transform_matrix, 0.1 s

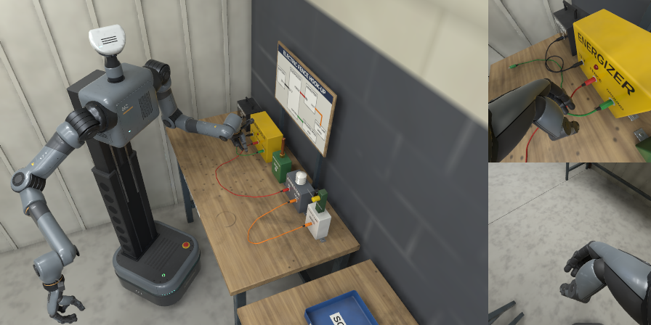R 310 -678 962, 47 33 -82, -30 -81 -50, 23, tips 17 27 123, 25 66 125, 6 67 124, -13 40 67. L 431 375 963, 44 -2 -90, 69 -64 36, 24, tips 16 -26 123, 25 -66 125, 6 -67 124, -13 -40 67. Base. Camera 1123 -969 2246, -34 65 -68, 89 45 -1
right matrix: 0.829 -0.301 0.471 0.310 -0.482 -0.813 0.328 -0.678 0.284 -0.499 -0.819 0.962; gripper: 0.023; thumb: 0.017 0.027 0.123; index: 0.025 0.066 0.125; middle: 0.006 0.067 0.124; ring: -0.013 0.040 0.067
left matrix: 0.578 0.685 0.443 0.431 0.772 -0.635 -0.025 0.375 0.264 0.356 -0.896 0.963; gripper: 0.024; thumb: 0.016 -0.026 0.123; index: 0.025 -0.066 0.125; middle: 0.006 -0.067 0.124; ring: -0.013 -0.040 0.067
base: 0.000 0.000 0.000

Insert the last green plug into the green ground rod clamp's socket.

right matrix: 0.829 -0.301 0.471 0.310 -0.482 -0.813 0.328 -0.678 0.284 -0.499 -0.819 0.963; thumb: 0.016 0.027 0.123; ring: -0.013 0.041 0.066
left matrix: 0.634 0.643 0.430 0.425 0.718 -0.696 -0.017 0.381 0.289 0.319 -0.903 0.965; ring: -0.013 -0.040 0.066
